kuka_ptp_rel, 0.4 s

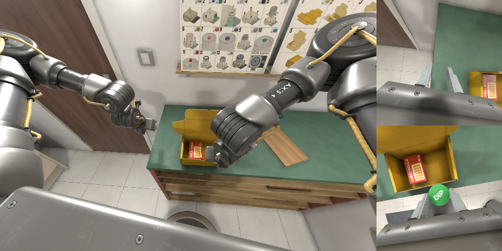R joints 110 -2 -113 135 -70 -16 36, 395 -55 138, 30 4 -95, 15 -99 0, 47. L joints 110 41 -126 134 -62 -36 -3, 506 280 138, 51 -1 -86, 0 -100 1, 35. Torso joints 792. Base. Camera 142 16 626, 64 12 -76, 19 -98 0

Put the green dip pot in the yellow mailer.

R: PTP_REL {A1 -1.66, A2 2.09, A3 -0.60, A4 -4.54, A5 0.67, A6 0.04, A7 -6.45}
R: GRIP(43.8)
L: PTP_REL {A1 -0.04, A2 0.04, A3 0.03, A4 -0.15, A5 0.08, A6 0.08, A7 -0.19}
